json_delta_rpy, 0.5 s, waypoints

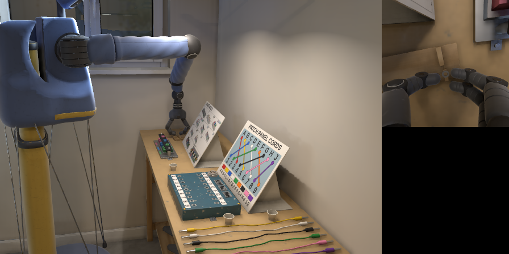R 742 114 879, 0 -1 -100, -91 41 0, 19, tips 0 -22 159, 15 20 160, -15 20 160. Base. Camera -225 -1920 1566, 45 85 -27, 89 -46 2

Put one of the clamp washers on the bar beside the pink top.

{"arm": {"position": {"x": -0.3, "y": 0.1, "z": -0.1}, "grip": 0.06, "thumb": {"thumb_x": 0.0, "thumb_y": 5.0, "thumb_z": 0.0}, "index": {"index_x": 0.0, "index_y": -5.0, "index_z": 0.0}, "middle": {"middle_x": 0.0, "middle_y": -5.5, "middle_z": 0.0}}, "base": {"forward": 0.0, "left": 0.1, "turn_left": 0.0}}
